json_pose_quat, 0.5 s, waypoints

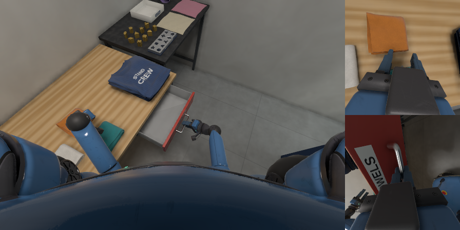R 460 -85 686, 45 70 -55, -25 -49 -83, 12. L 400 463 899, 44 46 -77, 74 -67 3, 50. Base. Head 0 63. Camera 93 1 1537, 46 0 -89, 0 -100 0
{"right": {"position": [0.460, -0.085, 0.686], "rotation": [0.450, -0.852, 0.226, -0.146], "gripper": 0.012}, "left": {"position": [0.400, 0.463, 0.899], "rotation": [0.126, -0.858, -0.387, -0.315], "gripper": 0.050}, "base": [0.000, 0.000, 0.000], "head": [0.001, 1.098]}

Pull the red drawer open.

{"right": {"position": [0.456, -0.099, 0.685], "rotation": [0.448, -0.852, 0.228, -0.149], "gripper": 0.000}, "left": {"position": [0.400, 0.462, 0.899]}}
